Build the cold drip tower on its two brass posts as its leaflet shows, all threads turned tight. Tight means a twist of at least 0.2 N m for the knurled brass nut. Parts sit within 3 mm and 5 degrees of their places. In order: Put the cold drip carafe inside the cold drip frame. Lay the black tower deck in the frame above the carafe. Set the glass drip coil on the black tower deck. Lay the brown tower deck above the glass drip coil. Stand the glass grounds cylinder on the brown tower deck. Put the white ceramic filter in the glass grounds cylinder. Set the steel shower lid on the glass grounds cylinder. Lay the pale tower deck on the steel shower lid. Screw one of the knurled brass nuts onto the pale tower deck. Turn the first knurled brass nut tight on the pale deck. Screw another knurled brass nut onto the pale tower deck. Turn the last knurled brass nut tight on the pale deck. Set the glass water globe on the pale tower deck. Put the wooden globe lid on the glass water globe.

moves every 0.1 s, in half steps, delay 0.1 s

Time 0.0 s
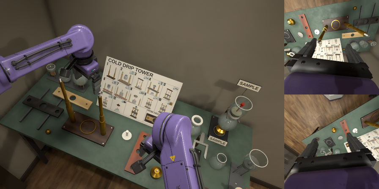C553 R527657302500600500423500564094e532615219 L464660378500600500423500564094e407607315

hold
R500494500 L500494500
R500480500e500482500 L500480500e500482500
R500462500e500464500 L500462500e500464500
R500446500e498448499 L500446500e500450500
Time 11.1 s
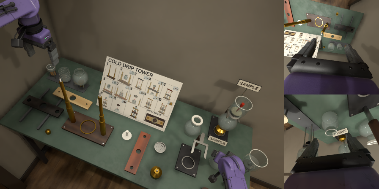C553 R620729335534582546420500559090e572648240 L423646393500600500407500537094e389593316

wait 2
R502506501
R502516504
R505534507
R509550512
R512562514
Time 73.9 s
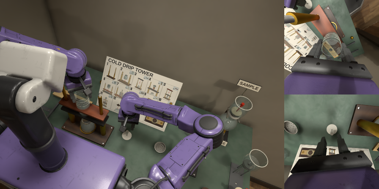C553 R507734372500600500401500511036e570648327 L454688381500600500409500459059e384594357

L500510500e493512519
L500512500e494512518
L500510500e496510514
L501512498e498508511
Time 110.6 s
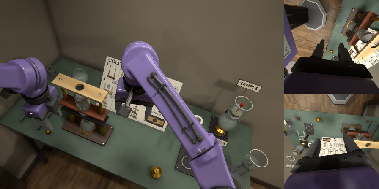C553 R507636332500600500401500511074e552610267 L443658334508600498522500597046e356609323

L463580539499424502500e473516498
L459590543499416502500e474518501
L458594545501412503500e476518502
L455594545501412503500
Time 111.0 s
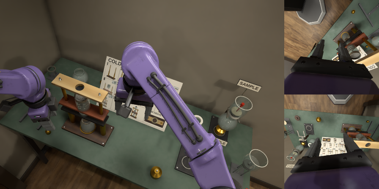C553 R507636332500600500401500511074e552610267 L437672341507600501478501598046e351611322

L455594545501410503500
L455594545499410502500
L456594544499410502500e499510509
L456594544499412502500e504512514
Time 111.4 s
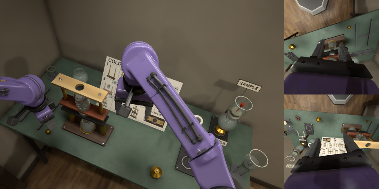C553 R507636332500600500401500511074e552610267 L429689349504600503429500571046e349613323

L456594544499412502500e509514517
L456594544497410501500e515512518
L456594544497410501500e518514520
L456594544497410501500e521516524
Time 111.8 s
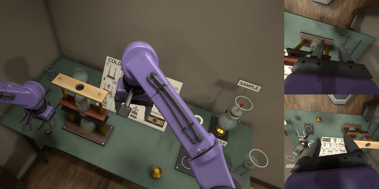C553 R507636332500600500401500511074e552610267 L421707357501600503402500522046e350615325

L457594546500410500500e523518528
L458594545500410500500e525522529
L458594545498412499500e527526530
L460588541498418499500e527530530
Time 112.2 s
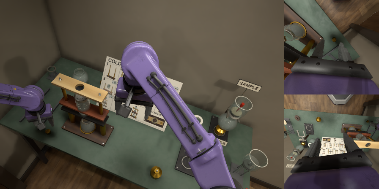C553 R507636332500600500401500511074e552610267 L412724365499600501406500466046e354619330

L464578537501426498500e523528528
L473560530501442498500
L481542521501458498500
L490524513501476498500
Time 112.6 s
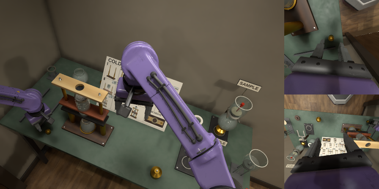C553 R507636332500600500401500511074e552610267 L406739371499600500432500427046e359624336

hold
hold
L502500501500500500500
hold
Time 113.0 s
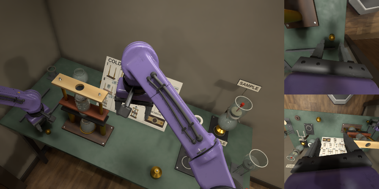C553 R507636332500600500401500511074e552610267 L404742373500600500440500420046e360625337

hold
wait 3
L498504499
L499514497
L501530498
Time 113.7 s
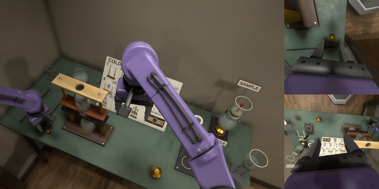C553 R507636332500600500401500511074e552610267 L404742373500600500440500420046e360625337

L502546497
L502558497e518534520
L501562498e518538520
L501552498e516534516
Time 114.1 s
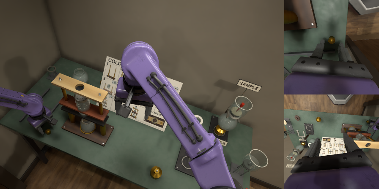C553 R507636332500600500401500511074e552610267 L404749372500600500440500420046e363629340

L500538500e512526512
L500522500
hold
L500502500
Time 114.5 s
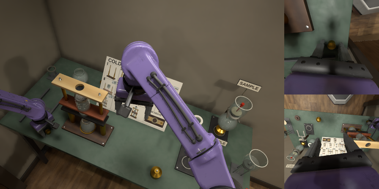C553 R507636332500600500401500511074e551610267 L405757372500600500440500420046e365635342

hold
L500500500500500500468
L500500500
hold
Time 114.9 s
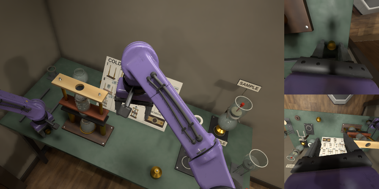C553 R507636332500600500401500511074e551610267 L405758372500600500440500420032e365635342

hold
L500498500
L500492500
L500480500
L498464499
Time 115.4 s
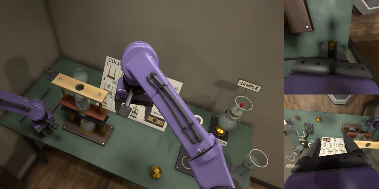C553 R507636332500600500401500511074e551610267 L405757372500600500440500420025e365635342

L500454500
L501454498
L501466498
L500480500
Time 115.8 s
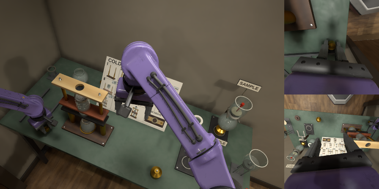C553 R507636332500600500401500511074e551610267 L405749372500600500440500420025e363630340

hold
hold
L500498500
hold
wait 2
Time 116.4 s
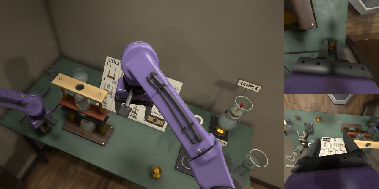C553 R507636332500600500401500511074e551610267 L405748372500600500440500420025e363628339

L501492498e495496497
L504480498e492490493
L512454495e490474485
L518426492e486460476
L525394489e484446465
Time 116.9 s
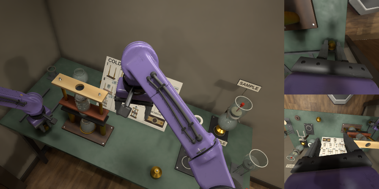C553 R507636333500600500401500511074e551610267 L405744372500600500440500420025e361626338

L529374487e482438455
L531360486499498502500e485436450
L533356487e488438449
L535354488499498502500e493442449
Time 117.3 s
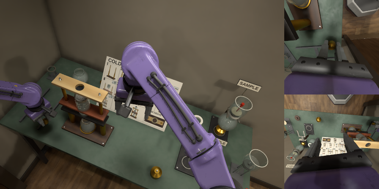C553 R507636332500600500401500511074e551610267 L410723370500600501441501420025e358615330

L535354488497498501500e499446451
L536354491498496499500e505452452
L537354496498496499500e512456456
L538360511e524464470
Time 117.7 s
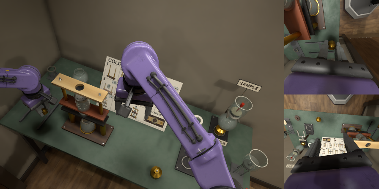C553 R507636332500600500401500511074e552610267 L416697368500600500442500419025e357605321

L542368527499498502500e539470486
L547378551499500502500e555482505
L552388570500502500500
L550404580500504500500
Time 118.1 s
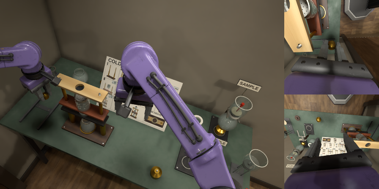C553 R507636332500600500401500511074e552610267 L423673372500600500443500418025e363600317

L547420578500504500500
L537446563500504500500
L527470546
L514492527
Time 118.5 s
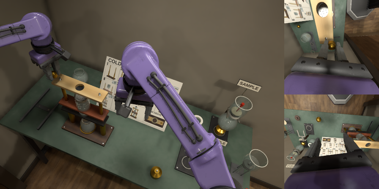C553 R507636332500600500401500511074e551610267 L432657386499600499441499419025e377601322

L506504513
L501508505
hold
hold
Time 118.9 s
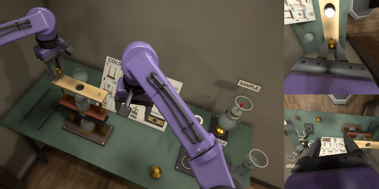C553 R507636332500600500401500511074e551610267 L433657390500600500441499419025e381602324

hold
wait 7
L499502497501500498500
L499508497
L500516496e486504504
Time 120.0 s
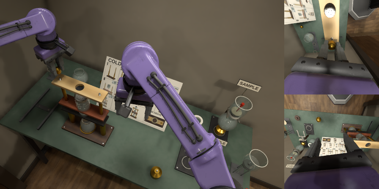C553 R507636332500600500401500511074e551610267 L433658390500600500441500419025e381602324

L499526497
L499532497500502500500
L500530500
L501522498
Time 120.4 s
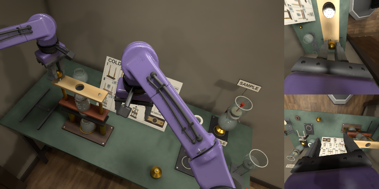C553 R507636332500600500401500511074e552610267 L433662389500600500440500420025e379603325

hold
L498504499
hold
hold
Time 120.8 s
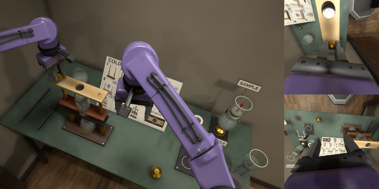C553 R507636332500600500401500511074e552610267 L433664389500600500440500420025e378603326

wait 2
L500502500
L500504500
L500508500
L501510498
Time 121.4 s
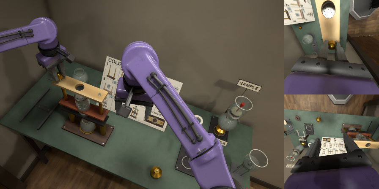C553 R507636332500600500401500511074e552610267 L433665389500600500440500420025e378604326

L501512498
L500510500
L500508500
L500506500
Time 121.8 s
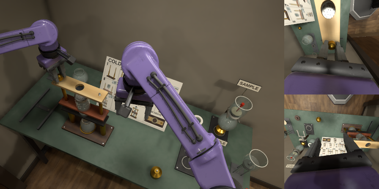C553 R507636332500600500401500511074e552610267 L434667389500600500440500420025e378604326

hold
L500500500
hold
hold
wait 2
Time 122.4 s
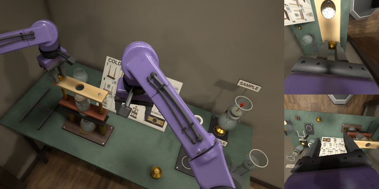C553 R507636332500600500401500511074e552610267 L434667389500600500440500420024e378604326

hold
L500500500500504500500
L500500500500526500500
L500500500500556500500
L501500498502590501500e477522519
L501500498502614501500
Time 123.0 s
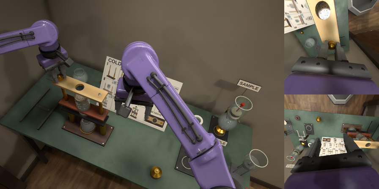C553 R507636332500600500401500511074e552610267 L434667389500600500424500435024e378605327

L500500500500626500500
L500500500500630500500e475536527
L501500498500630500500
L501500498500630500500e479540525
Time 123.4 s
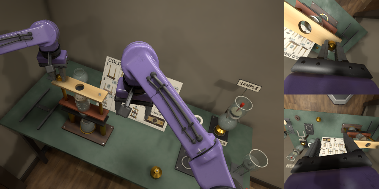C553 R507636332500600500401500511074e552610267 L434667389500600501400500507024e373610331

L501500498500630500500
L503500499500632500500e486540524
L503500499500632500500
L503500499502632501500e490540522
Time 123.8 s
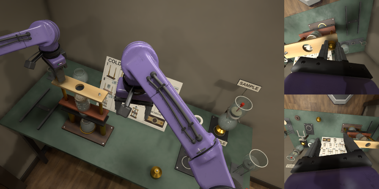C553 R507636332500600500401500511074e552610267 L434667389500600500437500578024e369617335

L503500499502630501500
L503500499500630500500
L503500499500630500500e496540519
L503500499500630500500
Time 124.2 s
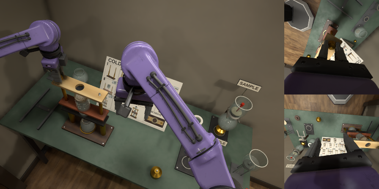C553 R507636332500600500401500511074e552610267 L434667389500600500514500599024e368623338

L501500498500630500500
L501500498500632500500e496540514
L502500497500632500500
L502500497500632500500
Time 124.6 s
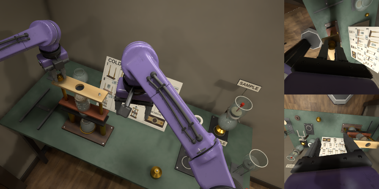C553 R507636333500600500401500511074e552610267 L434667389500600500582500557024e367630341

L502500497501630498500e502540513
L502500497500628500500
L502500497500612500500
L501500498500590500500
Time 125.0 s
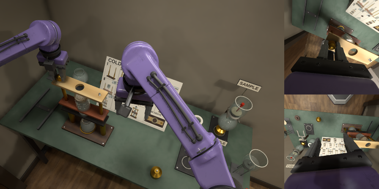C553 R507636333500600500401500511074e552610267 L434667389500600500598500479024e368637344

L501500498500556500500
hold
hold
hold
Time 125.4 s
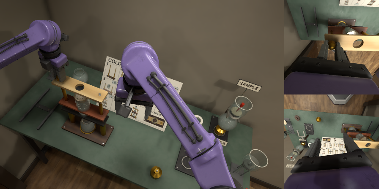C553 R507636332500600500401500511074e552610267 L434667389500600500586500449024e368640344

L501500498500472500511e498500499
L501500498500442500500
L500500500500406500500
L500500500500384500500e493468489
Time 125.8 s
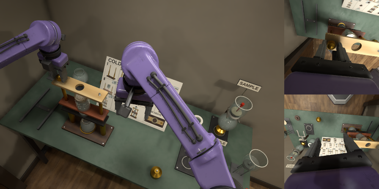C553 R507636332500600500401500511074e552610267 L434667389500600500595500469035e368640344

L500500500501370498500
L500500500501368498500
L500498500500368500500e496462486
L500498500498368499500
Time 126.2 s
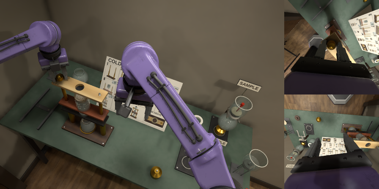C553 R507636332500600500401500511074e551610267 L434668389500600501589499546035e367633342

L500498500498368499500
L500500500500368500500e502464485
L500498500500368500500
L500500500500368500500
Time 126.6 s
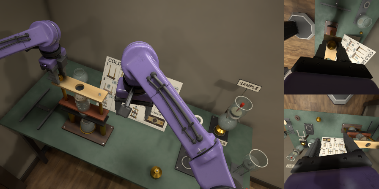C553 R507636332500600500401500511074e552610267 L434667389500600500525499597035e367626339

L500498500500366500500e507464481
L498500499498366499500
L500498500498368499500
L500498500500368500500e512464479
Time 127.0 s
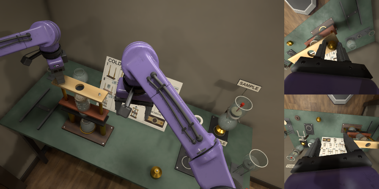C553 R507636332500600500401500511074e552610267 L434668389500600500445500583035e369619336

L500498500500368500500
L498500499500368500500
L500500500501368498500e519464476
L500500500501368498500
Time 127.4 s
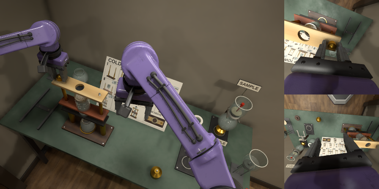C553 R507636332500600500401500511074e552610267 L434667389500600500401500515035e372612332

L500500500500368500500e523468476
L500498500498370499500
L500498500498386499500
L500498500500412500478
